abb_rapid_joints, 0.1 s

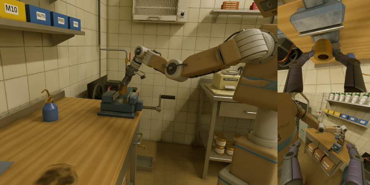R joints 37 67 -18 143 -34 23 167, 274 -106 1273, 9 99 -14, 97 -5 25, 126, tips 0 -74 146, 0 74 147. L joints 61 10 -13 50 8 -86 -62, 643 389 1042, 38 27 -88, -58 82 0, 43, tips 0 29 145, 0 -31 146. Torso joints 592. Camera -278 972 1296, 77 -59 -25, -60 -80 5
T_ROB_R: MoveAbsJ [37.0,67.3,-17.8,143.1,-34.0,22.8,167.4], vmax, fine, tool0;
T_ROB_R: g_MoveTo 126.1;
T_ROB_R: Set_thumb [0.0,-74.4,146.1];
T_ROB_R: Set_index [0.0,73.6,146.7];
T_ROB_L: MoveAbsJ [61.0,9.7,-12.7,49.8,8.1,-86.3,-61.9], vmax, fine, tool0;
T_ROB_L: g_MoveTo 42.7;
T_ROB_L: Set_thumb [0.0,28.7,145.4];
T_ROB_L: Set_index [0.0,-30.6,146.3];
Set_torso [591.6];

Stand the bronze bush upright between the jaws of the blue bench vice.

T_ROB_R: MoveAbsJ [36.9,67.3,-17.7,143.1,-33.9,22.8,167.3], vmax, fine, tool0;
T_ROB_L: MoveAbsJ [59.1,9.4,-12.3,47.3,7.8,-81.9,-61.1], vmax, fine, tool0;
T_ROB_L: g_MoveTo 27.7;
T_ROB_L: Set_thumb [0.0,5.6,137.4];
T_ROB_L: Set_index [0.0,4.8,133.0];
